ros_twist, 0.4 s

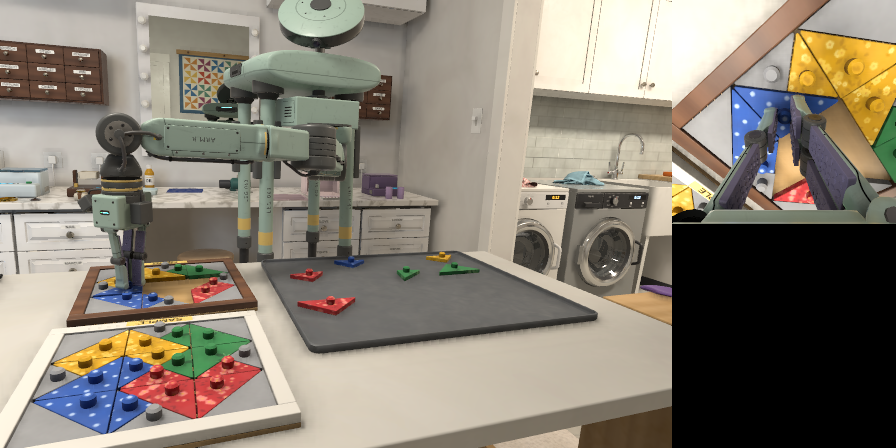R 546 -550 39, 0 0 -100, -72 69 0, 12. Base. Camera 1373 -589 293, -86 47 -19, 47 88 4

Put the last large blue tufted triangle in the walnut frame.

twist: {linear: {x: -0.002, y: 0.000, z: -0.004}, angular: {x: 0.00, y: 0.00, z: 0.00}}
gripper: {position: 0.000}
cmd_vel: {linear: {x: 0.000, y: 0.000}, angular: {z: 0.000}}
